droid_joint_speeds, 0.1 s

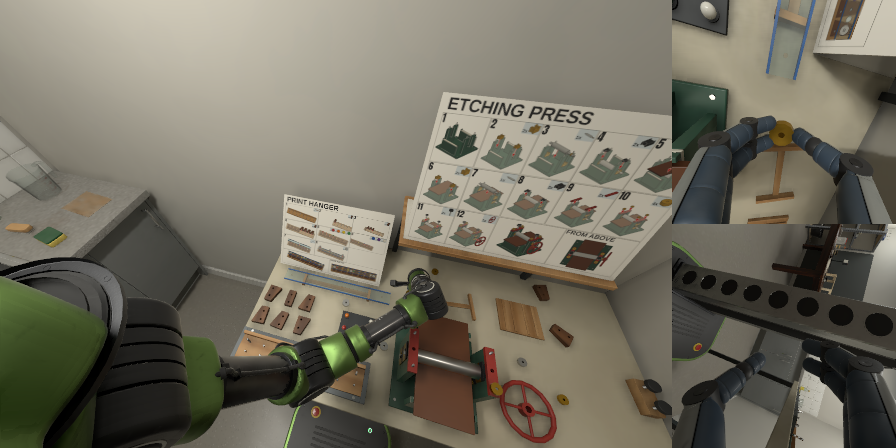R joints 81 -10 74 -1 -99 148, 45 -308 824, -48 82 -31, -41 10 91, 39, tips 0 -29 145, 12 28 146, -12 28 146. L joints -47 18 78 -43 -67 -118, 529 -133 963, 20 1 -98, 97 13 20, 17, tips 0 17 144, 12 -17 146, -12 -18 146. Torso joints 774. Base. Camera 105 19 1776, 62 17 -77, 26 -97 0

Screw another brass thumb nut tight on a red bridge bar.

[0.01, -0.01, 0.01, 0.00, 0.00, -0.01, 0.69, 0.000, 0.000, 0.000, 0.000, 0.000, 0.000, 0.000, 0.000, 0.000, -0.40, 0.33, -0.08, -0.05, -0.73, 0.33, 0.98, 0.000, 0.000, 0.000, 0.000, 0.000, 0.000, 0.000, 0.000, 0.000, 0.000, 0.000, 0.000, 0.00]
